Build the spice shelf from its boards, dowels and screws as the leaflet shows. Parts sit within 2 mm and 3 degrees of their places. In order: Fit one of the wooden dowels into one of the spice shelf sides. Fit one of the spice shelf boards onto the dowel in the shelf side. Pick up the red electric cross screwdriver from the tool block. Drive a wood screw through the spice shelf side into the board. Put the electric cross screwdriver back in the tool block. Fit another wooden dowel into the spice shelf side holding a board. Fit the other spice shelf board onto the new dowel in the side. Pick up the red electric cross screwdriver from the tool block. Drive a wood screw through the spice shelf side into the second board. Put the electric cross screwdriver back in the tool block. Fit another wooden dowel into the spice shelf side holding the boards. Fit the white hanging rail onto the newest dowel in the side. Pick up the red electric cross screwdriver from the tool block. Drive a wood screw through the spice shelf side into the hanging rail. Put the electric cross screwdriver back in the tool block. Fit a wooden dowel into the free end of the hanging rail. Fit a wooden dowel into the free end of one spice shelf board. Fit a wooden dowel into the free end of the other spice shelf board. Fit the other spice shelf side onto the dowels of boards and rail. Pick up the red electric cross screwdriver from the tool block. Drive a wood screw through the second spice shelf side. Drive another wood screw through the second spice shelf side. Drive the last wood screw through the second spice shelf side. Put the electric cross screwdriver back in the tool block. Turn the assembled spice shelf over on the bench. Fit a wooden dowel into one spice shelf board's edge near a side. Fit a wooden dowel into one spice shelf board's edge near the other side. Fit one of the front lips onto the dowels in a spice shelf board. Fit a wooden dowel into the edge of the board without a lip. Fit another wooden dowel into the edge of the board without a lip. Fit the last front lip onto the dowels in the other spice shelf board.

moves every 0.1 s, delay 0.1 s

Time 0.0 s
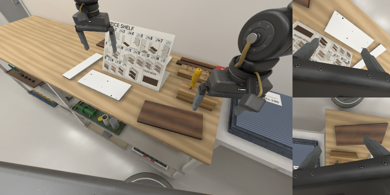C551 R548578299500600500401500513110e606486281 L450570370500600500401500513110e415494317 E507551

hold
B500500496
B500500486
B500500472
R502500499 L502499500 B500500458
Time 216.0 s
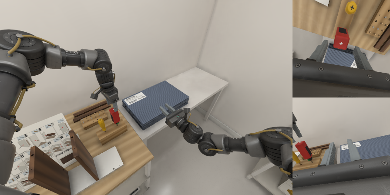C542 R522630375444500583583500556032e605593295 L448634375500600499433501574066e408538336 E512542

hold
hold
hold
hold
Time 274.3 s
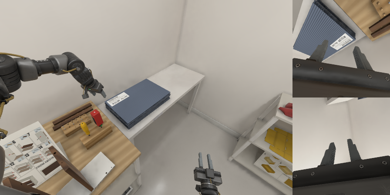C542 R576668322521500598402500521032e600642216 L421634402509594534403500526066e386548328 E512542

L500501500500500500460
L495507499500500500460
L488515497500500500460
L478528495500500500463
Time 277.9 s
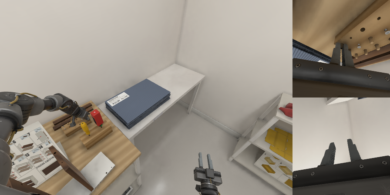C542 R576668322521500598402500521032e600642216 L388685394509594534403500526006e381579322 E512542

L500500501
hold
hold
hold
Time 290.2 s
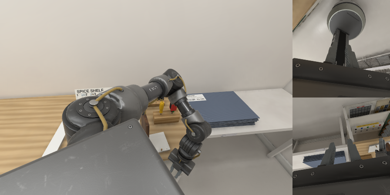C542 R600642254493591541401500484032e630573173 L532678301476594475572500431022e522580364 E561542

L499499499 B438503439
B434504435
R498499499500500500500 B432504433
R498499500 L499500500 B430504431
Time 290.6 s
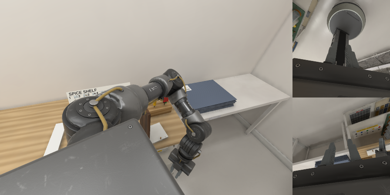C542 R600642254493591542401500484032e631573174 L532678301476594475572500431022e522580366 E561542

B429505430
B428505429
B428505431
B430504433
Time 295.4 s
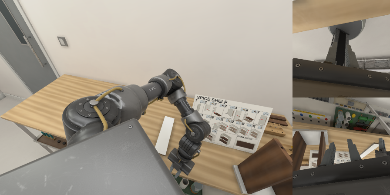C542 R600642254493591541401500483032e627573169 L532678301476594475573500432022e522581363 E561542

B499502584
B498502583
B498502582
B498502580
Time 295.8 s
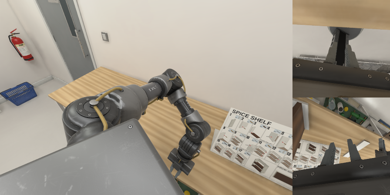C542 R600642254493591541401500483032e625573165 L532678301476594475573500432022e526581362 E561542

B498502578
B498502576
B498502573
B498503571
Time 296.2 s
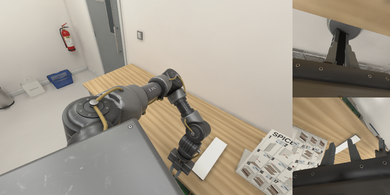C542 R600642254493591541401500483032e625573165 L532678301476594475573500432022e526581362 E561542

B498503568
B498503565
B498503561
B498503558
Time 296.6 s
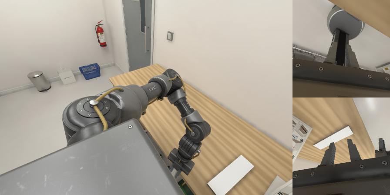C542 R600642254493591541401500483032e626573166 L532678301476594475573500432022e525581362 E561542

B498503555
R500500499 B499503551
B499503547
L501500500 B499503541
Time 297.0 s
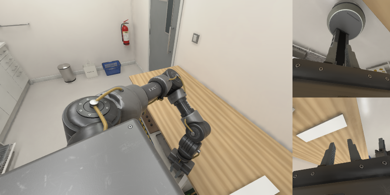C542 R600642254493591541401500483032e626573167 L532678301476594475573500432022e525581362 E561542

B499503537
B500503533
B500503528
R500500499 B500503523
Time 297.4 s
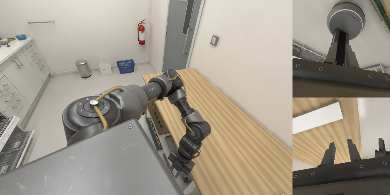C542 R600642254493591541401500483032e627573169 L532678301476594475573500432022e522581363 E561542

B500503519
B500503515
R500499499500501500500 L500499499500501500500 B500503509
B500503504
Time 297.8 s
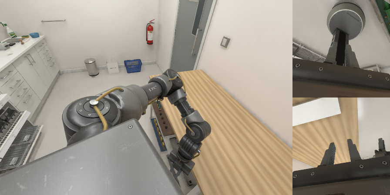C542 R600642254493591541401500483032e627573168 L532678301476594475573500432022e523581363 E561542

hold
hold
hold
R500500500
hold
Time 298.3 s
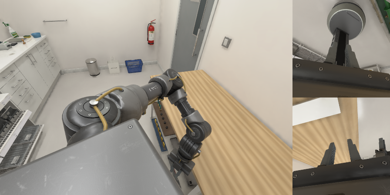C542 R600642254493591541401500484032e627573169 L532678301476594475572500431022e522580363 E561542

L500500500
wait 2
R504505500499495498500 B500500500
R508511500498490495500
R515519501496482492500
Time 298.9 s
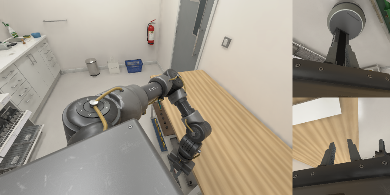C542 R601644254493591540402501480032e627573169 L532678301476594475572500431022e522580363 E561542

R521526502494475489540
R525531502493470488540
R526533501493468488540
R525533501493467488540
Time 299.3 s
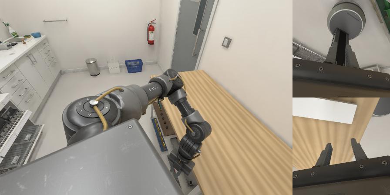C542 R610654255494595530416512446056e626575174 L532678301476594475572500431022e522580363 E561542

R525532501492467489530e498502527
R525531501492468490500e498498529
R525529501492469492500e496501529
R525530501492468493500e494504531
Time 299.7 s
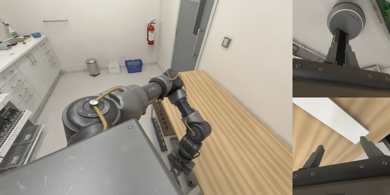C542 R621669255497599516456513411093e625577188 L532678301476594475572500431022e523580363 E561542

R525531501492467494500e492505534
R525532501492466495500e490505538
R524529502493469496500
R519522501494476497500
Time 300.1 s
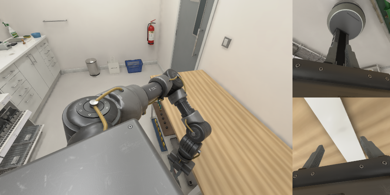C542 R631682256498600504501504400093e621579203 L532678301476594475572500431022e522580363 E561542

R512514501496484498500
R506506500498491498500
R502502499
hold
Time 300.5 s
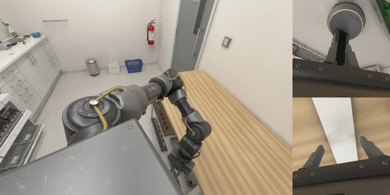C542 R635686256500600500517500401093e619581208 L532678301476594475572500431022e522580363 E561542

hold
hold
hold
hold
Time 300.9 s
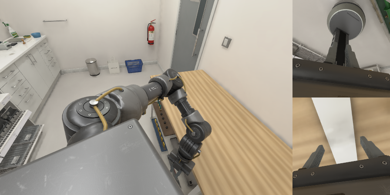C542 R635686256500600500516500401093e619581208 L532678301476594475572500431022e522580363 E561542

R499500499
hold
hold
hold
E499500
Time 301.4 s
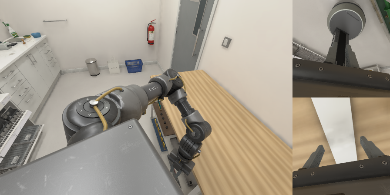C542 R634686256500600500516500401093e619581208 L532678301476594475572500431022e522580363 E561542

E487500
E465500
E435500
E406500
E379500
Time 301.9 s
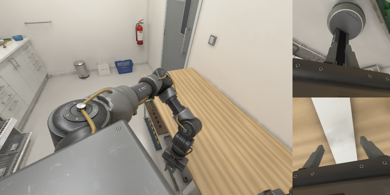C542 R630686272500600500528500404093e621581223 L523678305479594473580500440022e506580365 E554542

E358500
E343500
E336500
R500500500 E336500
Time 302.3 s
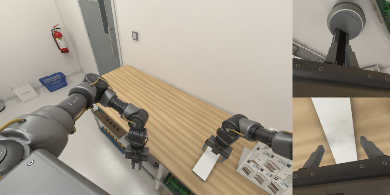C542 R575686345500600500581500442093e598581300 L471678304501594466600500503022e420580341 E516542

E344500
E358500
E380500
E407500
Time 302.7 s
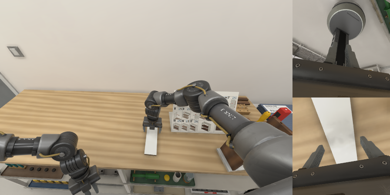C542 R487686368500600500600500505093e533581347 L430678272522594473577500564022e367580269 E477542

E439500
hold
hold
hold
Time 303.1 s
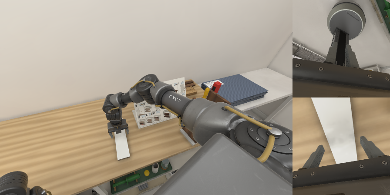C542 R451686360500600500595500531093e500581352 L421678252528594480557500582022e361580233 E462542

hold
hold
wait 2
R500504500
R501508500
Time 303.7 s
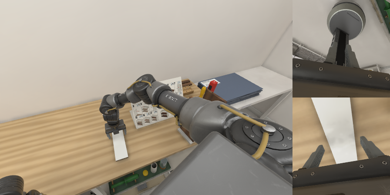C542 R450686360500600500595500532093e499581352 L421678252528594480557500582022e361580232 E462542

R501514500499501500500
R501517501
R500514500
R500509500
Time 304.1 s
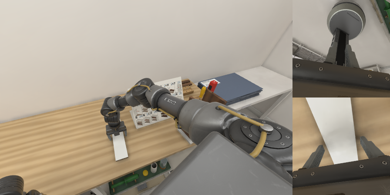C542 R450692360500600499595500531093e498585349 L421678251528594480557500582022e361580232 E462542

R500504500
hold
R500500500
R500500500501500500460
R500500500500500500460
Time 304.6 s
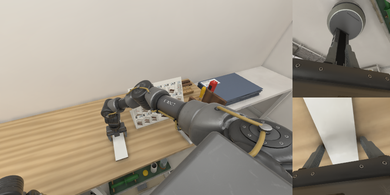C542 R450693360500600499595500531093e497586349 L421678252528594480557500582022e361580232 E462542

R500500500500500500460
R500500500500500500460
R500500500500500500490
R500500500500500500490
R500500500500500500490
hold
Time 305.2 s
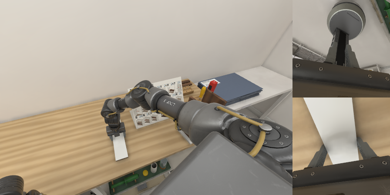C542 R450693360500600500595500531075e497586349 L421678252528594480557500582022e361580232 E462542

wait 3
R500497500 L500492502501501501500
R500494500 L499482505502503501500
R501485499 L499468509504505502500
R503478497 L499458511504507503500
